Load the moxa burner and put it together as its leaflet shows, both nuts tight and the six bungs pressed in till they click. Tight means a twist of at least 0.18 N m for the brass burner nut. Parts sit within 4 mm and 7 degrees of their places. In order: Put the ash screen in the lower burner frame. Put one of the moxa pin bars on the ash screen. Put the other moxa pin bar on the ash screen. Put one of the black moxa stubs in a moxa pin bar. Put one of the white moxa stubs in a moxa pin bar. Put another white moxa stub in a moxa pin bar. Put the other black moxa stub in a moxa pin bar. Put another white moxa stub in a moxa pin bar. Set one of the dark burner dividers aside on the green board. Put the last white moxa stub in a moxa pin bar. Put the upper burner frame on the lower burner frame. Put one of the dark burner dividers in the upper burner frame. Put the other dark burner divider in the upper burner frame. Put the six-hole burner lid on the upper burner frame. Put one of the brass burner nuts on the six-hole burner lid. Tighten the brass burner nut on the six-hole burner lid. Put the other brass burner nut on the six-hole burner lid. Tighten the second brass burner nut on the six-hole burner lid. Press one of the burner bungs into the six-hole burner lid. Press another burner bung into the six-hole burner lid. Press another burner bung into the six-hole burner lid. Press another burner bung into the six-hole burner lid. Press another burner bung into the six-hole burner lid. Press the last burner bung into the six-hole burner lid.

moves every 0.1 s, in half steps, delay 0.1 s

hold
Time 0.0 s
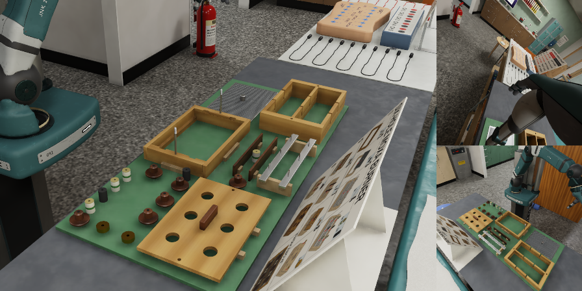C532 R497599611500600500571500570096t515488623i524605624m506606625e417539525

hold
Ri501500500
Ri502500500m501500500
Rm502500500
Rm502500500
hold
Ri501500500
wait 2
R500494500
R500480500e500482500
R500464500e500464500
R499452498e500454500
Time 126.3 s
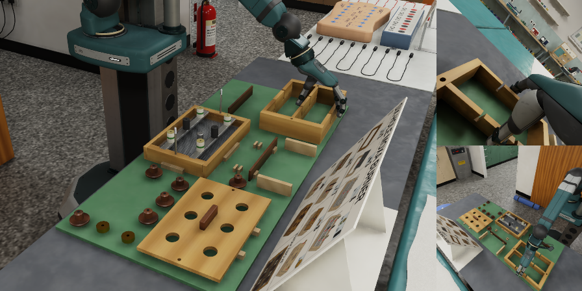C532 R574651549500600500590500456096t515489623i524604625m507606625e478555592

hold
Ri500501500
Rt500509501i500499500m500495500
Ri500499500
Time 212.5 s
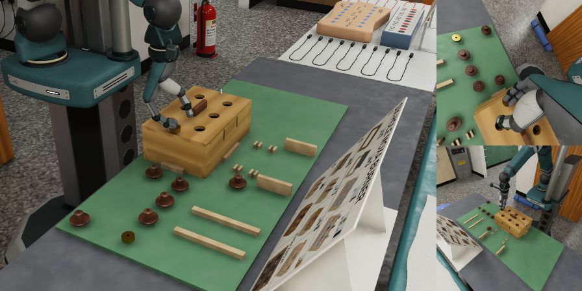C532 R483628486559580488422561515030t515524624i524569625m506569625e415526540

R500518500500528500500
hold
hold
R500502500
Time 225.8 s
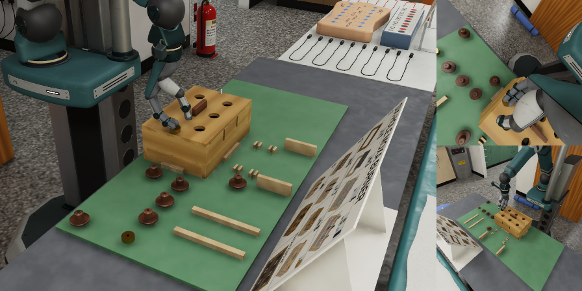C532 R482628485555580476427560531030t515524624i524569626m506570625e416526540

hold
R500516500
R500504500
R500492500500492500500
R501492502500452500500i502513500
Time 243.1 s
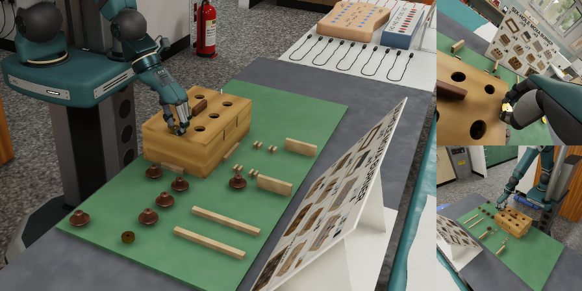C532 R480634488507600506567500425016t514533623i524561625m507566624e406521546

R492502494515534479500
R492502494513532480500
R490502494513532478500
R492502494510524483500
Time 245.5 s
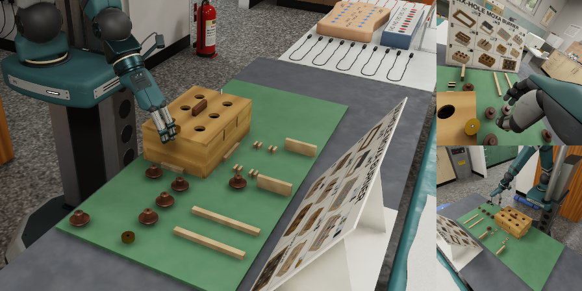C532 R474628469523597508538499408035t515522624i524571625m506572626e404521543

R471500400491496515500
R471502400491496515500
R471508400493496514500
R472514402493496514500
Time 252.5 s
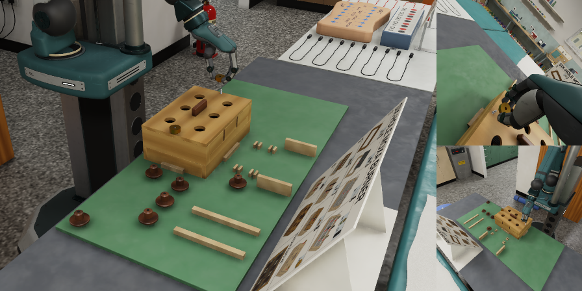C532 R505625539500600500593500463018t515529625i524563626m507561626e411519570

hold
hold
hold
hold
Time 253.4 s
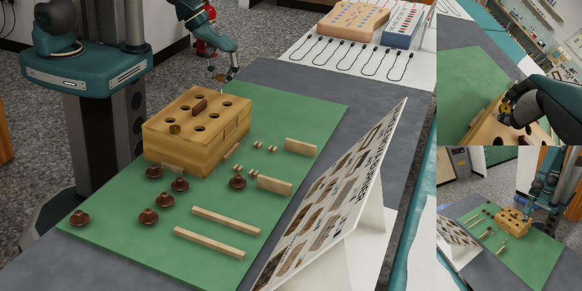C532 R505625539500600500593500463018t515529625i524563626m507561626e412519571

R502516499
R500518500
hold
R500504500
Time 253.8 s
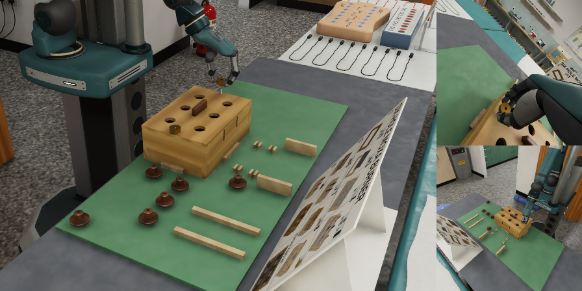C532 R506628538501600501593499462018t515529625i524563626m507561626e414520571

hold
hold
R498506501
R498512501
R500516500
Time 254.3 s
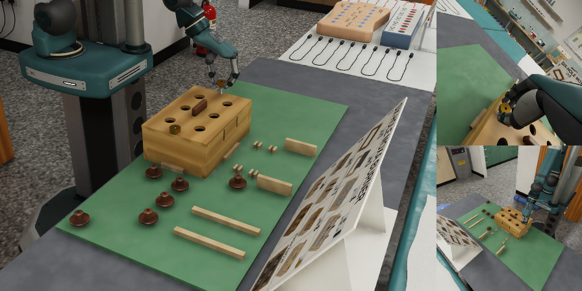C532 R506629539501600501593499462018t515529625i524563626m507561626e415520570

R500514500
R498510501
hold
hold
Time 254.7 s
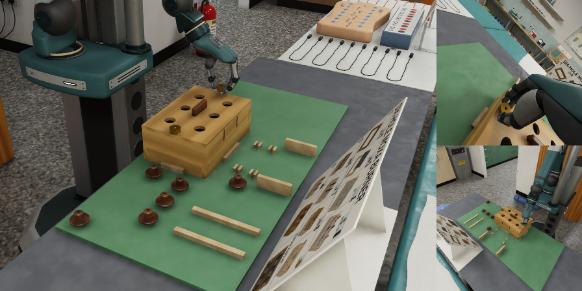C532 R506632538501600501593499462018t515529625i524563626m507561626e416521570

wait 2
R500502500
R500506500
R500506500
R500504500t500506498i500497499m500497498
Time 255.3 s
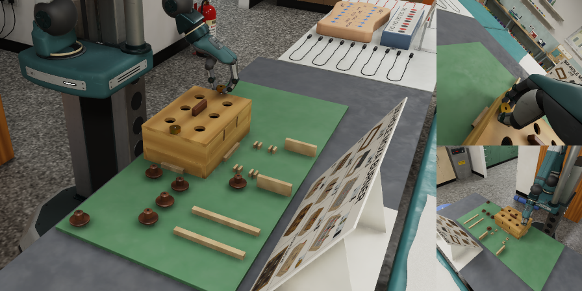C532 R506633538501600501593499462018t515529625i524563626m507561626e417521569

Rt500502500i500499500m500499500
Rt500499500i500501500m500501500
Rt500497500i500503500m500503500
Rt500495500i500505500m500505500
Rt500492499i500509499m500511499
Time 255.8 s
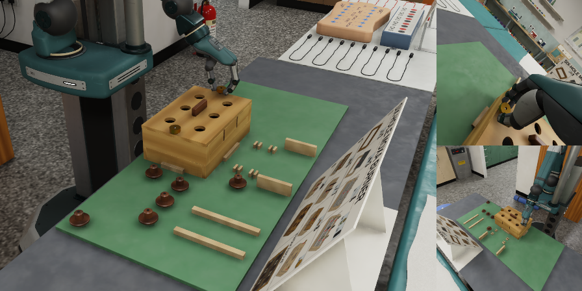C532 R506633538501600501593499462021t515527625i524564626m507563626e417521569

Rt500495500i499506500m500508500
Rt501498500m500504500
hold
hold
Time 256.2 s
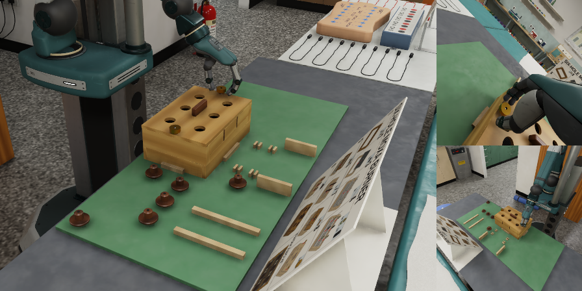C532 R506634538501600501593499462036t515521624i524572626m507572626e417521569

R498482501t500501500
R499466502497494503500t500502500i500498500m500498500
R500470506482464517500t500506499i500496499m500497499
R500484508465432532500t500501500i500499500m500498500
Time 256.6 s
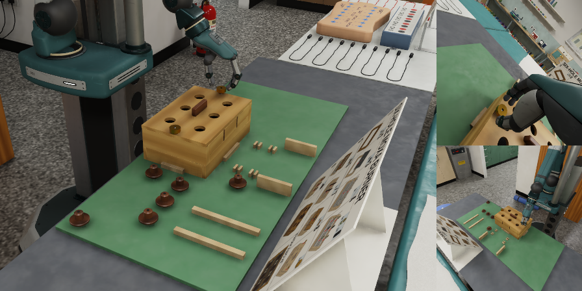C532 R505629539498600498594501467033t515523624i523571626m507571626e415520570

R500492508460416536500t500501500i500499500m500499500
R498492507460410536500
R495492505464410536500
R497494503466408536500
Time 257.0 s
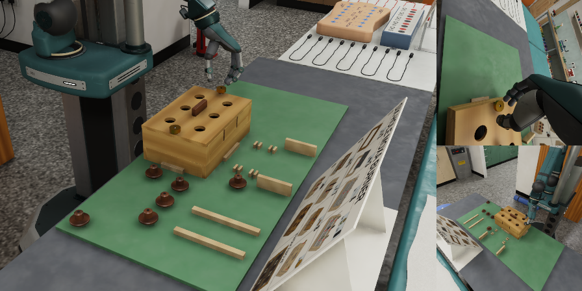C532 R505627539485592463594525525030t515525624i523569626m507569626e417521571

R498496501469406533500
R498496499473408530500
R497496497477408529500
R498496494479406528500
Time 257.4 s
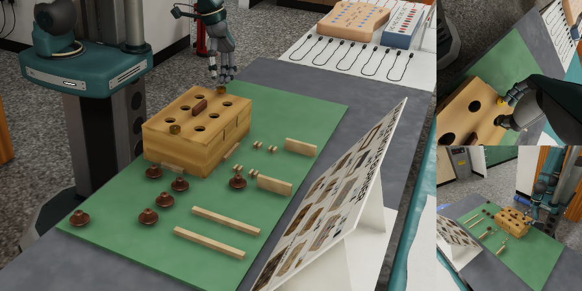C532 R504625538501578438550554568030t515525624i523569626m507569626e420522571

R502498493482406527500
R502500493486406526500
R504500493490406525500
R506502492494406524500
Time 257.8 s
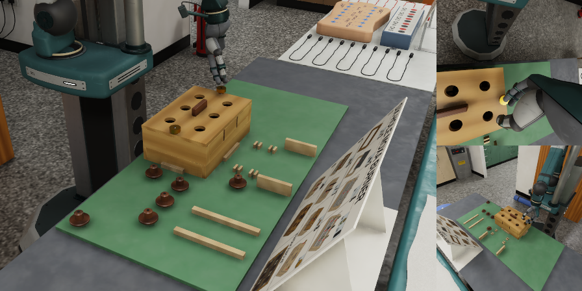C532 R506625537531573439485567573030t515525624i523569626m507569626e423523570

R509504494498406523500
R511506495501414520500
R505518497501446512500
R502528499
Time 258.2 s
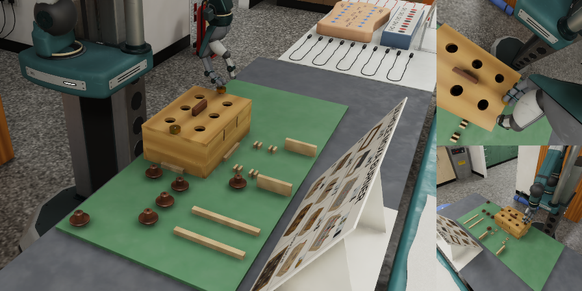C532 R509626537550579466435561545030t515525624i523569626m507569626e428525568

R500522500500498500500
hold
Ri501506501m500506502
Ri501507501m500508502
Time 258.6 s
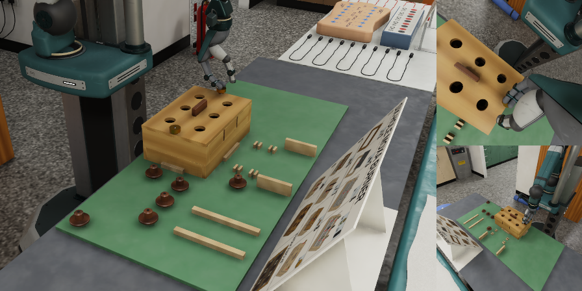C532 R508629537550580468432560543025t515525624i523564624m506564624e430526567

R504510499499508498500i501508501m500509502
R501510498499550498500i501509502m500510503
R501510498500596500500m500510503
R499510498500616500500i502510502m500511503
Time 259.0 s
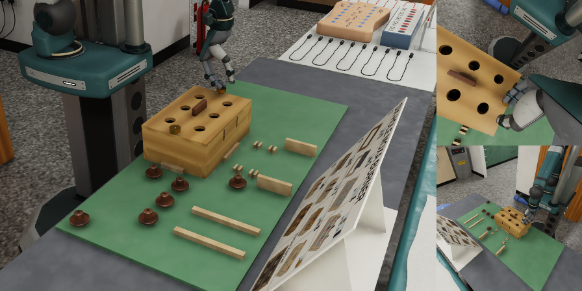C532 R508628536541580457445560558026t515525624i523566624m506565624e430526568

R498512499499620498500m500511503
R498512499499622498500i502511502m500512503
R498512499500622500500
R496512501500622500500i502512502m500513504
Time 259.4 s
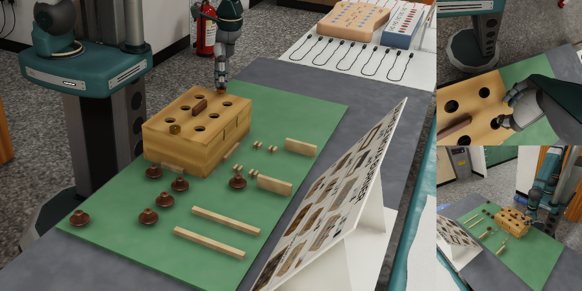C532 R505628535492580440510560579027t515525624i523566625m506566624e434529567

R496512501499620498500i502512502m500513504
R496512501500620500500i502513502m500514504
R497514503500622500500
R499514502500620500500i502513502
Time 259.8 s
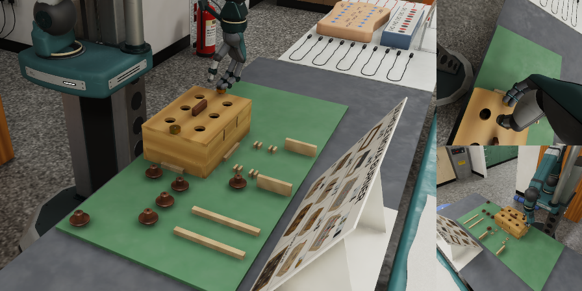C532 R503628537449580468568560542028t515525624i524567625m506567625e437531564

R499514502500620500500m500514504
R499514504501622502500i502514502m500514504
R501514504501622502500m500515504
R501514504501620502500
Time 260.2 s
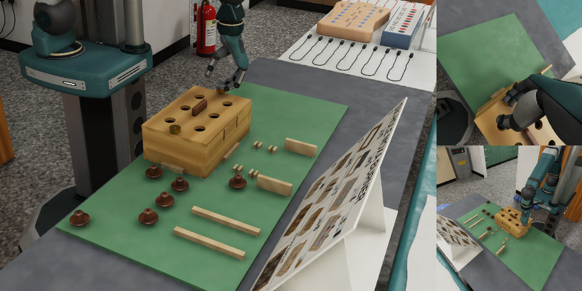C532 R503628540443580519576560474028t515525624i523568625m506568625e435530563

R501514504501620502500i503515501
R502516501501622502500m501515503
R502516501501622502500
R502516501501622502500
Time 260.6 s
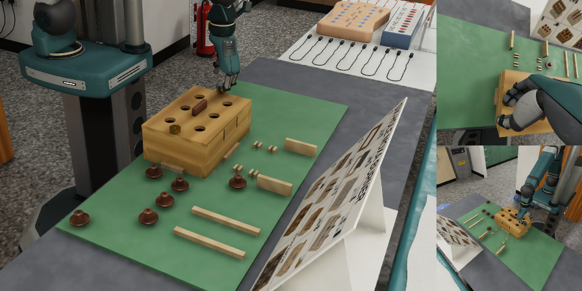C532 R505628542480580556528560425029t515525624i524569625m506568625e432528563

R502516501501622502500i502514502m501516503
R502516501501620502500
R504516501501620502500
R504516499501622502500
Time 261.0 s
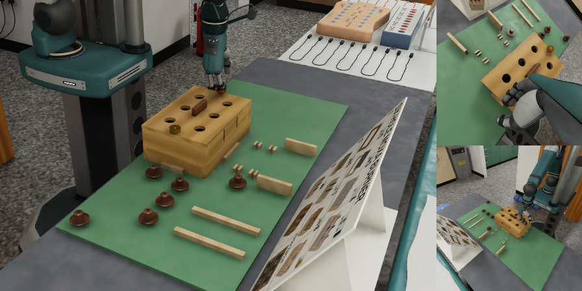C532 R508628541531580552460560431030t515525624i524569625m506569625e428526564

R502516499500622500500i502514501
R501518498500620500500
R501518498501612502500
R501518498501572502500m501514504
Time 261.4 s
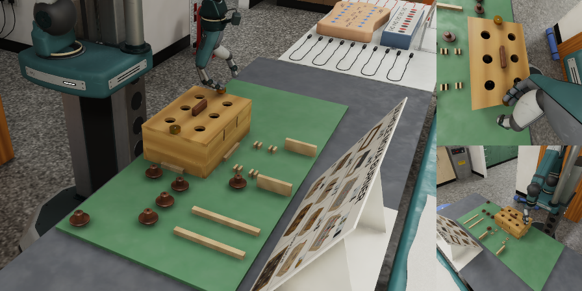C532 R509628539560580509421561488030t515525624i524570625m506570625e427525567

R500516500500528500500i501514502
hold
Ri501513502
R501516502i501513501m500513503
R501504502
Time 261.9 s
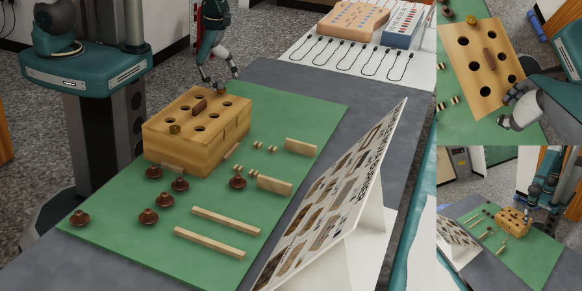C532 R509628538560580496420560505031t515525624i524570626m506570626e428525567

R501492502500494500500
R499492502500452500500i501510501m501510502
R499498502500406500500i501505500
R499502502499386498500m501502501
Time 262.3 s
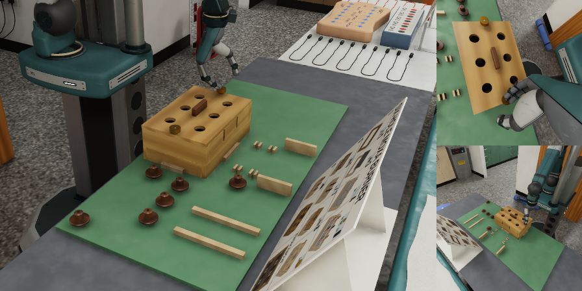C532 R509626539559580511421560485040t515525624i525579627m507579628e427525567

R499502502499382498500i501500500m500500501
R497502503499382498500i500498500m500498500
R497502503500382500500i500497500m500498500
R497502503500380500500i499495500m500497499
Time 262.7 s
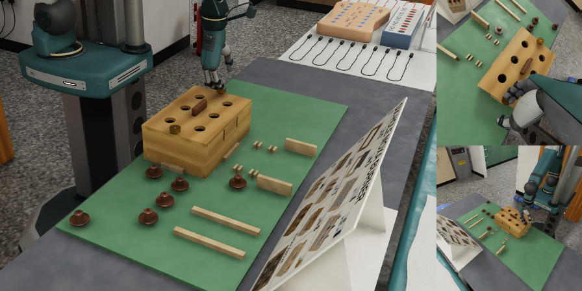C532 R508626541529580553461560430038t515525624i525578627m507577628e427525565

R496500501499380498500i499493499m499493497
R496498499499382498500i499493499m499493497
R494500500500382500500
R496500499500382500500
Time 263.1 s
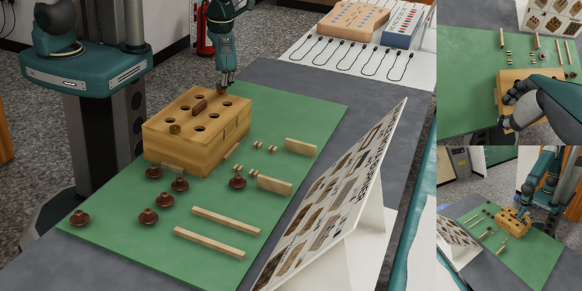C532 R505626542477580556530560426031t515524624i524571626m506570626e430527563

R498500499500382500500
R497500497500382500500
R497500497500380500500
R497502497500382500500
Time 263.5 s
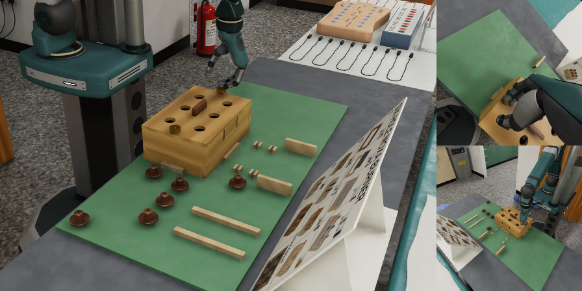C532 R503626540442580517576560477030t515525624i524570626m506569625e434530563

R499500496500382500500
R501500496500380500500
R501500496500382500500
R501500498500382500500
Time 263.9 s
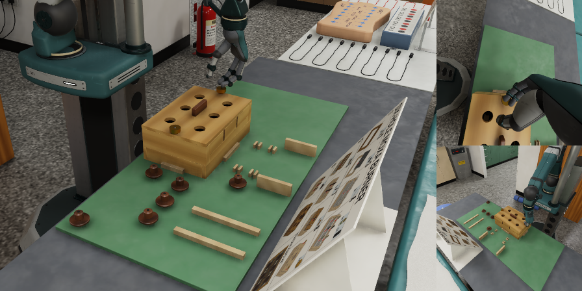C532 R503626537450580466566560545030t515525624i524570626m506569625e436530564

R501500498500382500500
R503500497500382500500
R504500499500380500500
R504500501500380500500
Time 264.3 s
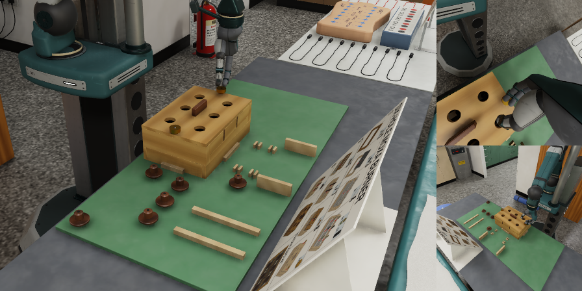C532 R506626535495580440507560579030t515525624i524570626m506569625e434529566

R504500501501382502500
R504500501501382502500
R502502501500390500500
R501514502500430500500
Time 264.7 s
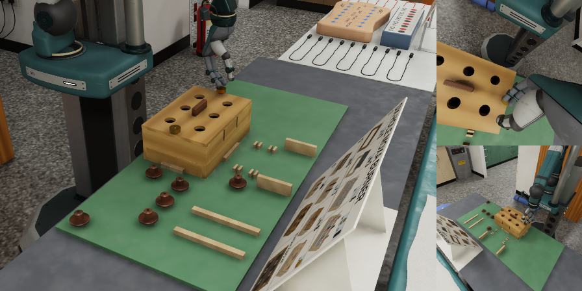C532 R508626536543580458443560556030t515525624i524570626m506569625e430526568

R501526502500476500500
R502522499
hold
Ri501505501m501505502
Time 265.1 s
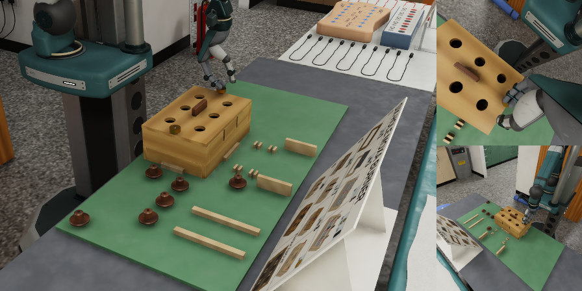C532 R508629537550580468432560543025t515525624i523565624m506565623e430526568

Ri501506502m501507503
R504510499499508498500i501507502
R503510497499550498500i501508502m501508503
R501512496500594500500i501509502m501509503
R499512496500616500500i501510501m501510503
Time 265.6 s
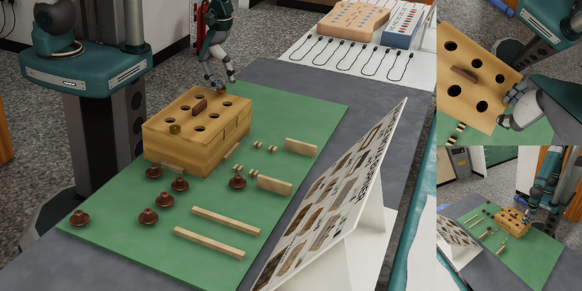C532 R508629537545580461440560552026t515525624i523565625m506565624e430526568

R499512496500620500500
R497512497500622500500i501511501m500511503
R495512497500622500500i501511502
R495512497499620498500i501511502m500512504
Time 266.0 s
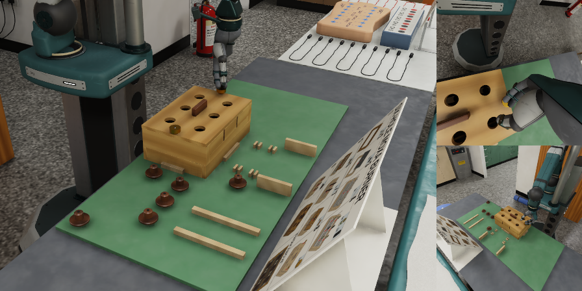C532 R506628536499580440501560580027t515525624i523566624m507566624e435529567

R496512499500620500500i501511502m500512504
R496514501500620500500
R496514501500622500500i502511502m501512503
R497514503501622502500i502512502m501513503
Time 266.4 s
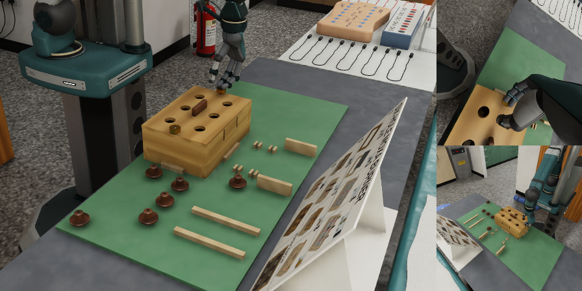C532 R503628537454580462562560550027t515525624i523567625m506567625e436531564

R497514503501622502500
R499514502501622502500i502513502m501513504
R499514504501622502500m501514504
R501514504501620502500
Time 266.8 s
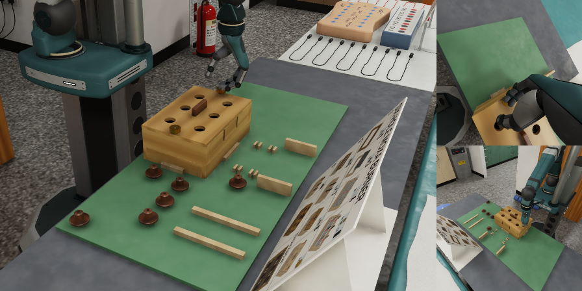C532 R503628539442580513578559482028t515525624i523568625m506568625e436530563

R501514504501620502500i503513502
R501516504501622502500i503514502m500514504
R503516503502622501500
R503516503502622501500m500515504
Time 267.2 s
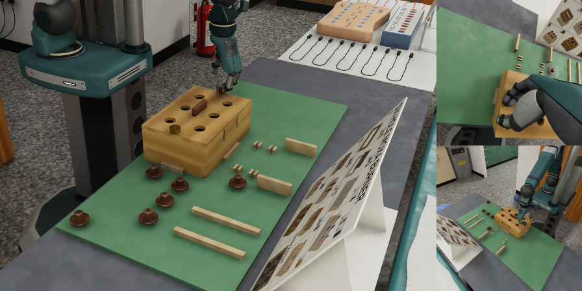C532 R505628541474580553537559428028t515525624i524568625m507568625e432528563

R503516503502622501500
R504516501503620503500
R504516501503620503500m501515503
R504516499501620502500
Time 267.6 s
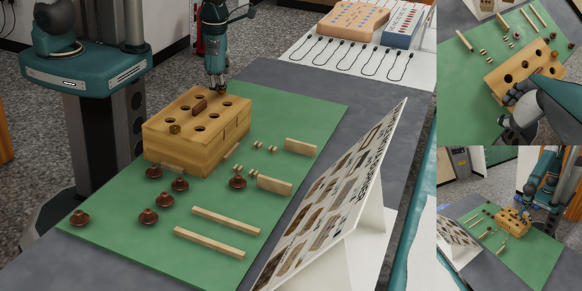C532 R507628541526580554467560427029t515525624i524569626m506569626e428526565

R504518499501622502500
R503518497501622502500i502513501
R501518498500612500500
R502518499500572500500
